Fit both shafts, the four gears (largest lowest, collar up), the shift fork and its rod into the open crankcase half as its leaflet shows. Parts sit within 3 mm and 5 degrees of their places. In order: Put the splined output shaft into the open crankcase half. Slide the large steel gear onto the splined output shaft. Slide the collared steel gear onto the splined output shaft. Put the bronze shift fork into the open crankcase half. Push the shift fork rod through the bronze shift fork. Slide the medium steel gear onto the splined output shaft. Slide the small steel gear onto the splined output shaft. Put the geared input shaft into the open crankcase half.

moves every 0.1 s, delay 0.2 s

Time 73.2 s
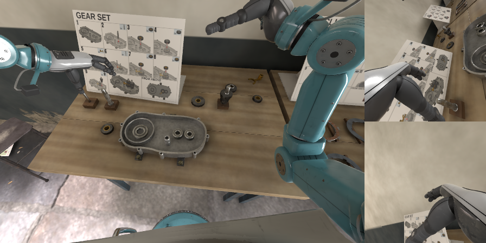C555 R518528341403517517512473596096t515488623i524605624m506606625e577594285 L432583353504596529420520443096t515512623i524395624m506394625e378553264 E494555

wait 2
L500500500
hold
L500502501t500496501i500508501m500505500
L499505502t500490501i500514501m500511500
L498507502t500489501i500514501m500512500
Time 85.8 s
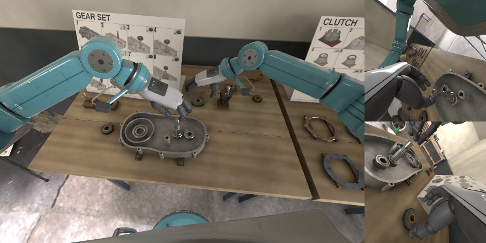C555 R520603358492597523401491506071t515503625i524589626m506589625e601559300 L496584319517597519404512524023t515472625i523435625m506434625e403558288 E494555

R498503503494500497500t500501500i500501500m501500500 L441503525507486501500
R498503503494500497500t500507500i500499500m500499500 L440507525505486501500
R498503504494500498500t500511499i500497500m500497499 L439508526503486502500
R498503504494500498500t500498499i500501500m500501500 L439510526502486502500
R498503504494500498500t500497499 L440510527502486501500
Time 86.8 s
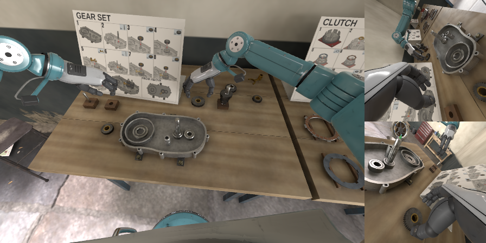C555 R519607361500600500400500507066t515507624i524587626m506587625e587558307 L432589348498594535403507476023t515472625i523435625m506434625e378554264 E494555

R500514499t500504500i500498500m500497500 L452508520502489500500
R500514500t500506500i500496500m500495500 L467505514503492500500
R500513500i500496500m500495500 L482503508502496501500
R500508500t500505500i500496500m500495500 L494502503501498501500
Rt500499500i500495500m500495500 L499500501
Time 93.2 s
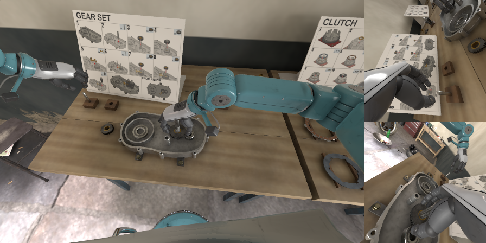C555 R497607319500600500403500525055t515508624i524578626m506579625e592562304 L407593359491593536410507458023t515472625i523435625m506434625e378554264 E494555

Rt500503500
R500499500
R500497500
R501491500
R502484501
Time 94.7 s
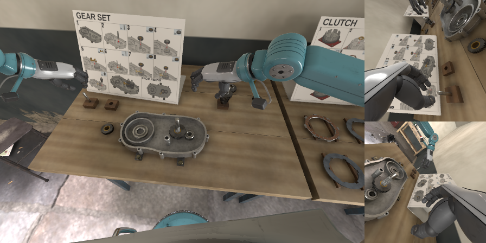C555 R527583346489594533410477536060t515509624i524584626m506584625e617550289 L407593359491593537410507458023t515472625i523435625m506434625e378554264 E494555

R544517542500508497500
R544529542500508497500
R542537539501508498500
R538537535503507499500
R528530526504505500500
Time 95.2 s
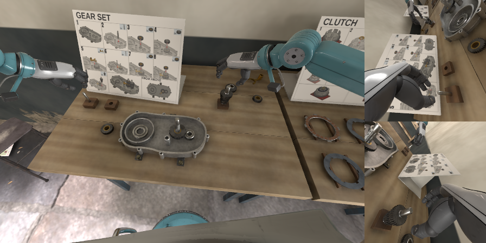C555 R550593368498594534415480548060t515509624i524584626m506584625e619551287 L407593359490593536410507458023t515472625i523435625m506434625e378554264 E494555

R516519515
R507509507502501500500
R502503503501501500500
hold
hold
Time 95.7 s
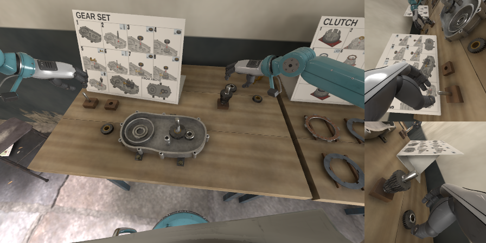C555 R559602376500592538417478552060t515509624i524584626m506584625e618555286 L407593359490593536410507458023t515472625i523435625m506434625e378554264 E494555

hold
R500501501497500500500
R500503504493500500500
R499507510486500499500
R498512514479500499500
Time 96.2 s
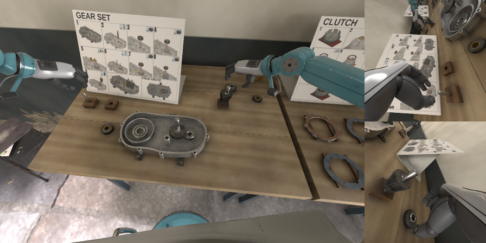C555 R559603376500594534417481553060t515509624i524584626m506584625e616555288 L407593359490593536410507458023t515472625i523435625m506434625e378554264 E494555

R497518514477500500500
R497521512480500500500
R499520507488500499500
R500517503495500499500t500503500i500497500m500497500
R501511501t500505500i500495500m500495500
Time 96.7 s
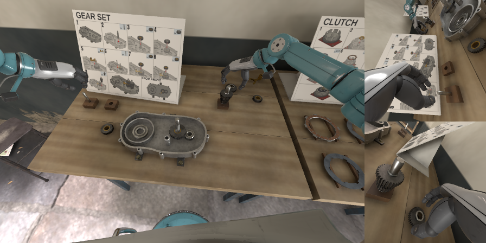C555 R558612381500600501417499556060t515509624i524584626m506584625e599557302 L407593358490593536410507458023t515472625i523435625m506434625e378554264 E494555

R501506500t500505500m500495500
Rt500505500i500495500m500495500
Rt500504500i500495500m500495500
Rt500504500i500494500m500495500
Rt500504500i500494500m500495500
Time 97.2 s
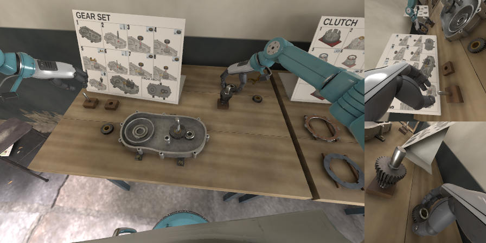C555 R558615381500600500417500556047t515515624i524577626m506577625e598558302 L407593359491593536410507458023t515472625i523435625m506434625e378554264 E494555

Rt500499500i500494500m500500499
Rt500502500i499498500m500498500
Rt500509499i499496499m500496499
Rt501515498i499494499m500493499
Rt501516497i499493498m500493498
Rt501516497i499491498m500492498
R500500500
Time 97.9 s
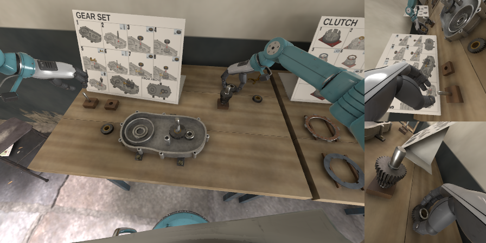C555 R558615381500600500417500556042t515517624i524573626m506574625e598558302 L407593359491593536410507458023t515472625i523435625m506434625e378554264 E494555

R500497500
R500491500
R499476500e506486501
R497462498501500500500
R491451490505499500500
R483448481509497501500
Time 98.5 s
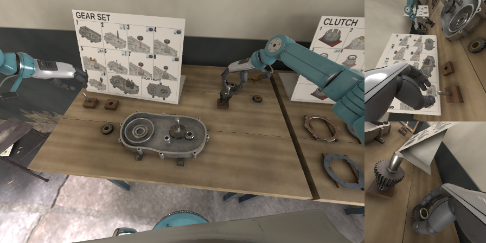C555 R558609381501600500417500556041t515518624i524573625m506574625e601553302 L407593358491593536410507458023t515472625i523435625m506434625e378554264 E494555

R474450470514495502500
R466458460518494502500
R460470454518493503500
R456482451515492505500e517497483
R455493451508491505500e507500492
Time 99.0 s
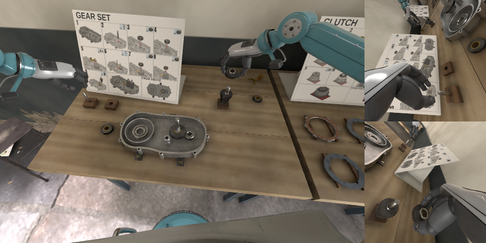C555 R547587370499598520414489550041t515518624i524573625m506574625e613547294 L407593359491593536410507458023t515472625i523435625m506434625e378554264 E494555

R455498451503491503500
R455500452497492502500
R455499454493492501500
R455499455488492497500
R455500456484492494500
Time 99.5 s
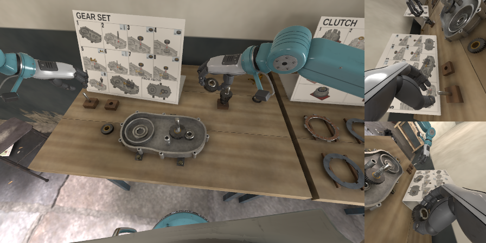C555 R521582343489594531409478534041t515517624i524573625m506574625e613549293 L407593359491593536410507458023t515472625i523435625m506434625e378554264 E494555

R458501459483493492500e459494531
R463504464484494491500e459493527
R474507475488495493500e468497518
R485509486493497496500
R494507494
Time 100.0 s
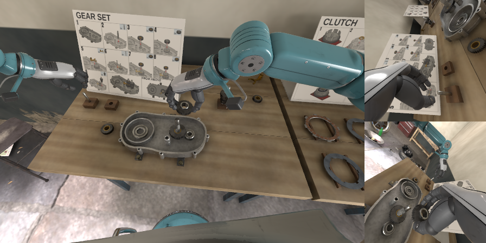C555 R500584321498600504403497526041t515517624i524573625m506574625e594547307 L407593359490593536410507458023t515472625i523435625m506434625e378554264 E494555

R498503498
hold
hold
hold
hold
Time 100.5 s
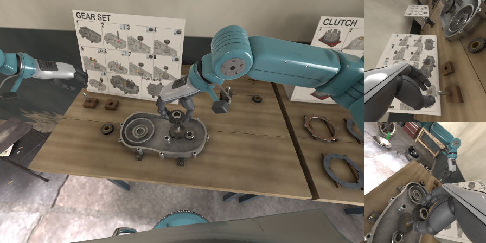C555 R498586319500600500403500525041t515517624i524573625m506574625e592548307 L407593359491593536410507458023t515472625i523435625m506434625e378554264 E494555

R501501500
R501503500
R501505501
R500507501
R500508500
R500511499
R500513500
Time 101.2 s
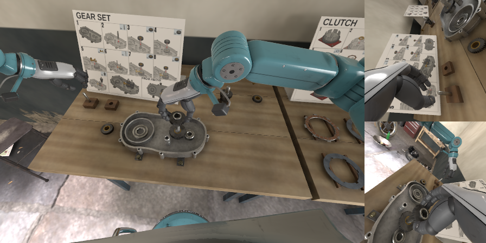C555 R498589319500600500403500525041t515517624i524573625m506574625e593549307 L407593359491593536410507458023t515472625i523435625m506434625e378554264 E494555

R500516500
R500519500
R500520500
R500519500
R500516500
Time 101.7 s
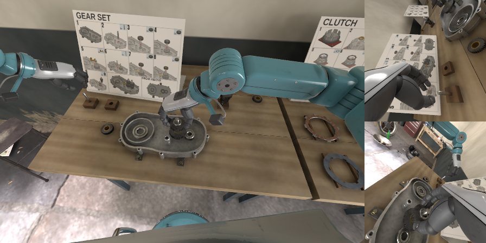C555 R498598319500600500403501525041t515518624i524573625m506574625e593555306 L407593359491593536410507458023t515472625i523435625m506434625e378554264 E494555

R500513500
R501508500
R500504500
hold
hold
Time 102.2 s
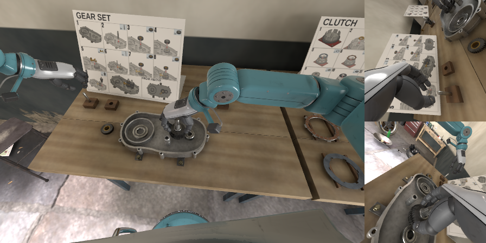C555 R498604319500600500403500525041t515518624i524573625m506574625e593558305 L407593359491593536410507458023t515472625i523435625m506434625e378554264 E494555

hold
Rt500508499i499496499m500496499
Rt500501500i500500501m500499500
Rt500499500i500501500m500501500
Rt500499500i500501500m500502500
Rt500498500i500502500m500502500
Rt500498500i500503500m500503500
Rt500496500i500506500m500505500
Rt500498500m500504500
hold
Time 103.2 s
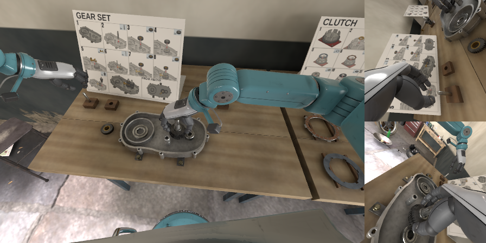C555 R498604319500600500403500525050t515514624i524578626m506579626e593558305 L407593359491593536410507458023t515472625i523435625m506434625e378554264 E494555

R500497500
R500492500
R500481500
R501469500i499500500
R504464503501502501500e505479503
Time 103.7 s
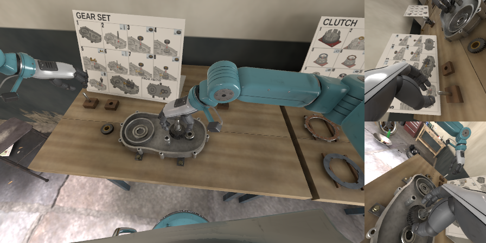C555 R498600319500600500403500525053t515513624i524581626m506581626e593556305 L407593359491593536410507458023t515472625i523435625m506434625e378554264 E494555

R509467506504504502500e510480500
R521477515508511505500
R535489524512517507500t500502500i500499500m500498500
R545497531514522509500t500507500i500493500m500493500
R550499535514525510500t500503500i500496500m500499500
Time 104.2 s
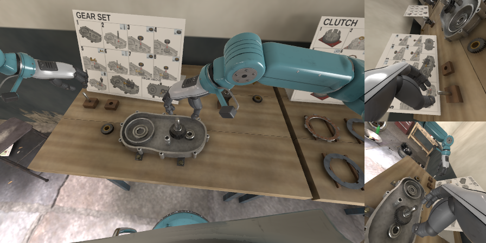C555 R504586324496600508407493535053t515512624i523581626m506581626e598549304 L407593359491593536410507458023t515472625i523435625m506434625e378554264 E494555

R551501536512526509500t500505499m500497499
R551501537509526507500t500502500i500497500m500496500
R551500538505526505500t500504500i500494500
R550500539502525504500t500503500m500495500
R550501539501525504500t500504500e510495488
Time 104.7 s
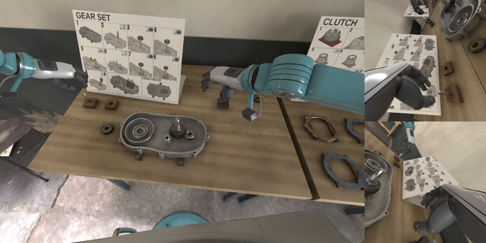C555 R530586343491594532433470568041t515518624i523575626m506575625e618552287 L407593359491593537410507458023t515472625i523435625m506434625e378554264 E494555

R550500539501526504500t500502500i500498499
R550500539501526505500t500507499i500496499m500496499
R550500539501526505500t500501500i501500500m500499500
R551500539501526504500t500503500i500499500m500498500
R550501539500526504500t500498501i500502501m500501501
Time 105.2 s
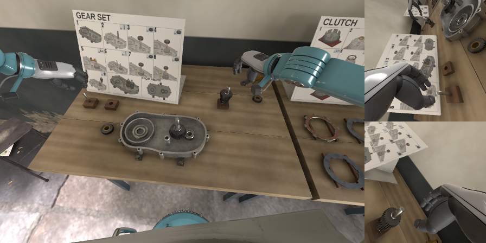C555 R557586363498593536474465590030t515524624i523568625m506570625e623551280 L407593359491593537410507458023t515472625i523435625m506434625e378554264 E494555

R549508539501525505500i500501500m500501500
R549517539501525505500e489508512
R546526537502524505500e487511512
R541532533504521505500e485515512
R529529523504515504500
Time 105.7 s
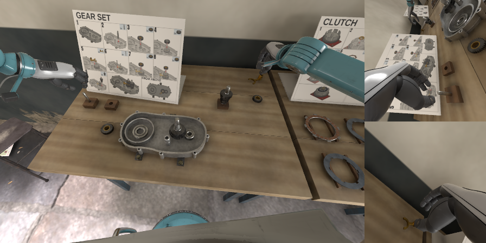C555 R587592386507593536524464590032t515523625i524570625m506570625e619555285 L407593359490593536410507458023t515472625i523435625m506434625e378554264 E494555

R517519512503508502500
R506509505501504501500
R501503502
hold
hold
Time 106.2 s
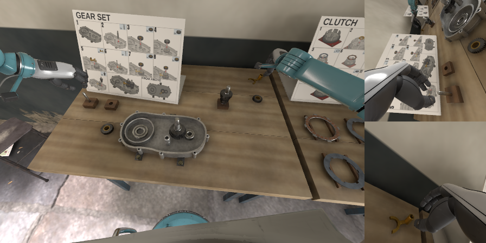C555 R595601392509592538539462584032t515523625i524570625m506570625e615559288 L407593359490593536410507458023t515472625i523435625m506434625e378554264 E494555

R500501502498500500500
R500503504494500501500
R502508510487500502500
R503513515481500504500
R502517516479500504500
R501520512482500503500
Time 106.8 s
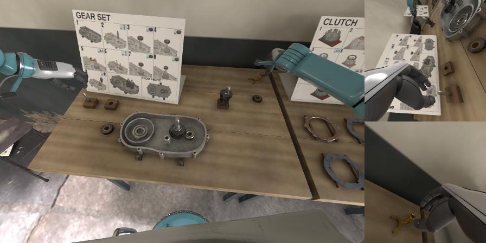C555 R596603395507597525540474588032t515523625i524570625m506570625e609558294 L407593359490593536410507458023t515472625i523435625m506434625e378554264 E494555

R500519507489500502500
R501516503495500501500t500504500i500498500m500498500
R501510501t500506500i500495500m500495500
R500506500t500506500
Rt500505500i500495500m500495500
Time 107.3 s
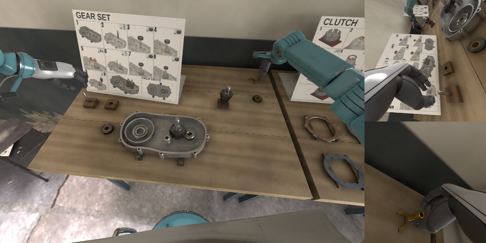C555 R597612398502600503541497591030t515525625i524569625m506569625e597558303 L407593359490593536410507458023t515472625i523435625m506434625e378554264 E494555

Rt500505500i500495500m500495500
Rt500505500i500495500m500495500
Rt500505500i500495500m500495500
Rt500505500i500495500m500495500
Rt500500499i500499500m500498500
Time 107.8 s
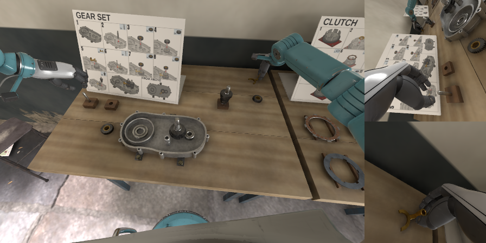C555 R596613398502600503541496591014t515532625i524561625m506561625e597558302 L407593359491593536410507458023t515472625i523435625m506434625e378554264 E494555

Rt500506498i499498499m500499499
Rt501511496i499496498m500497498
Rt501515495i499494498m500495497
R499498499501499500500
R496494497502497500500
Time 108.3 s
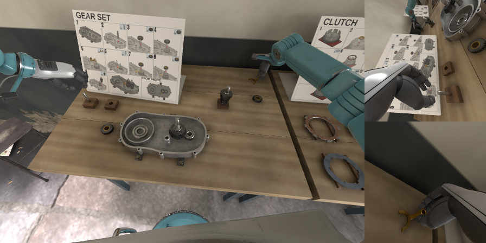C555 R596613398502600503541496591011t515534624i524560625m507560625e597558302 L407593359491593536410507458023t515472625i523435625m506434625e378554264 E494555

R490485491505491498500t501512497i498493498
R482472483509483496500t502511497m499494498
R474461475513476495500e543490469
R468452470515470494500e542484466
R463449466515466492500e536482468
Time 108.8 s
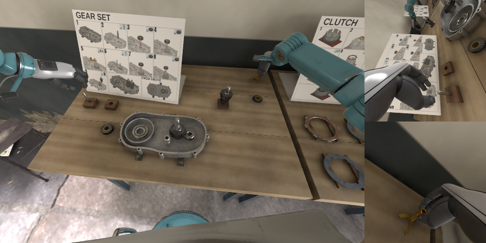C555 R592607395504599511528488595009t515535624i524559625m507560625e606558296 L407593358491593536410507458023t515472625i523435625m506434625e378554264 E494555

R462448466512465491500e528480474
R462455467508466491500e519479482
R462468468503466491500
R463481469500466490500
R463491469498466490500
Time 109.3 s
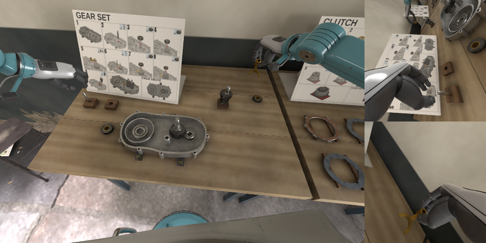C555 R574582379504593537469466589009t515535624i524559626m506559625e623548282 L407593359491593536410507458023t515472625i523435625m506434625e378554264 E494555

R463497469498466491500
R462499469499466491500
R462499469499466491500
R462500469499466491500
R463500470500466491500
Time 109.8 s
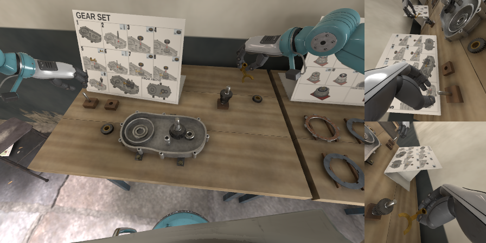C555 R552577361498593537416479549009t515535624i524559626m506559625e623544283 L407593359490593536410507458023t515472625i523435625m506434625e378554264 E494555

R462499470500466492500
R462499469500466492500
R462500469501466492500
R463500469501466492500e475498524
R463499469501466493500e471497525
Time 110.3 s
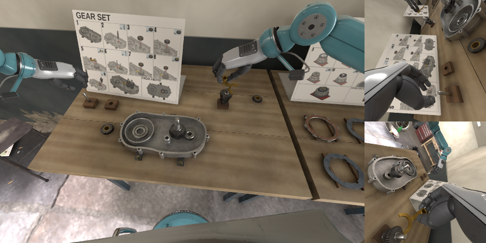C555 R532577345492594534401494491009t515535624i524560626m506559625e614545293 L407593359490593536410507458023t515472625i523435625m506434625e378554264 E494555

R463500469502466493500e467498526
R463500470502466493500e462499526
R463500470501466492500e458497525
R463499470498466491500e449494525
R462500470494466489500e439493524
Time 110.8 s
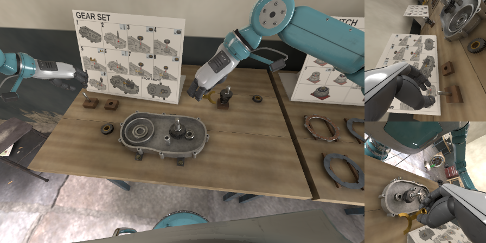C555 R512577329484594529425508435009t515535624i524560626m506559625e596544306 L407593359490593536410507458023t515472625i523435625m506434625e378554264 E494555

R461500472490466487500
R462501473487467486500
R466503474487470487500
R472511478489476489500e439494498
R482524486494485493500e462500496
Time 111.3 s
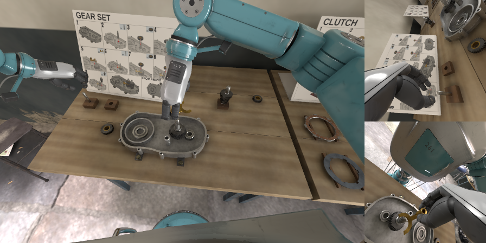C555 R493578313493600506479504402009t515535624i524560626m506559625e560541315 L407593359490593536410507458023t515472625i523435625m506434625e378554264 E494555

R491534494497492497500e481510496
R497539498e493518497
R499535500
R500523500
R500511500
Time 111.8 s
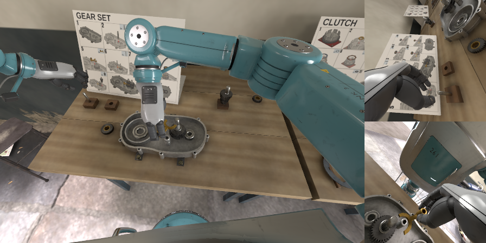C555 R487593308502600496499496400009t515535624i524560626m506559625e548547313 L407593359490593536410507458023t515472625i523435625m506434625e378554264 E494555

R501504500
hold
R500500500
hold
hold
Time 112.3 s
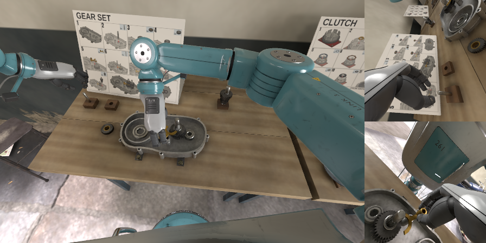C555 R487597308502600496499496400009t515535624i524560626m506559625e549548313 L407593359491593536410507458023t515472625i523435625m506434625e378554264 E494555

R500500500500502500500
R500501501500504500500
R501501501500505500500
R501501501500505500500
R500501501501506500500
R500501501501506500500
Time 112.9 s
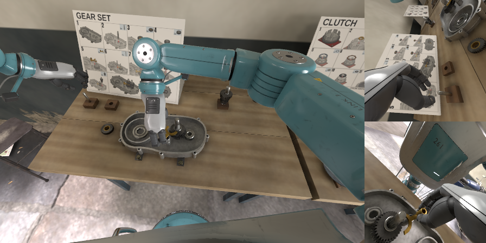C555 R487598308501600496493496400009t515535624i524560626m506559625e550549313 L407593359491593536410507458023t515472625i523435625m506434625e378554264 E494555

R500501501500506500500
R501501501500505500500
R501501501500505500500
R500501501500505500500
R501501501500504500500t502511497i499492497m500495498
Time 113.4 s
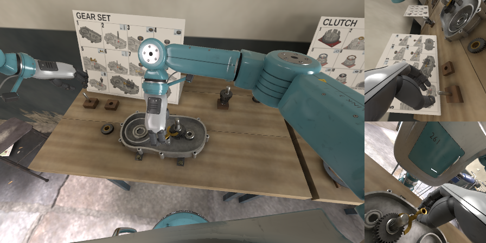C555 R487599309501600497482497402009t515535624i524560626m506559625e553550313 L407593359491593536410507458023t515472625i523435625m506434625e378554264 E494555

R502501502
R502501502
R502500503
R503500503t502510497i498494498m500497498
R503500503t502507498i498495498m500498499
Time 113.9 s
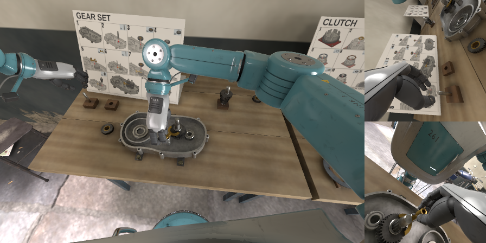C555 R488599310501600497479497402009t515535624i524559625m506559625e555550314 L407593359491593536410507458023t515472625i523435625m506434625e378554264 E494555

R504500503
R504500504
R503501503
R501503501
R500503500
